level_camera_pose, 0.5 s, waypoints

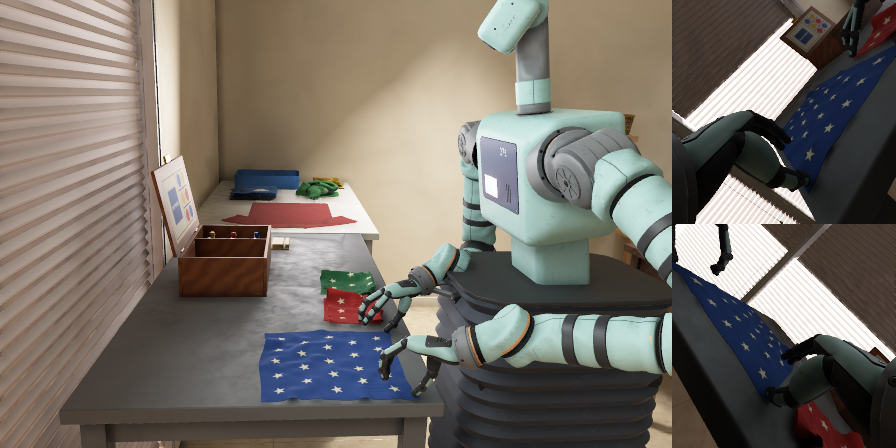R 105 456 1011, -43 88 -19, -80 -47 -37, 49, tips 13 20 104, 17 81 107, 4 82 105. L 117 448 783, -45 88 13, 85 47 -23, 43, tips 14 -7 105, 18 -62 105, 4 -62 105. Base. Camera 478, 1 24 97, 100 -3 0
R526614503457588481420453463049t500500500i500500500m500500500 L529612446455588513585547477043t500500500i500500500m500500500 B500500500

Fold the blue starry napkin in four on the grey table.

R524607497468592479426461444046t500491500i500489499m500486500 L518606450464592515582539458044t499496500i500494500m500494500
